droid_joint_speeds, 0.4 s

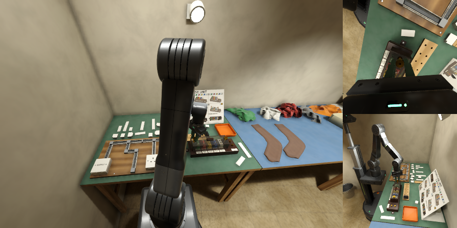R joints 20 28 105 0 47 -140, 400 -190 128, 0 1 -100, 87 50 0, 22. Torso joints 469. Base. Camera -83 -7 704, 79 -6 -61, -7 -100 0

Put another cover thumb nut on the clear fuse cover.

[0.00, 0.05, 0.03, 0.00, -0.08, 0.00, 0.88, 0.000, 0.000, 0.000, 0.000]
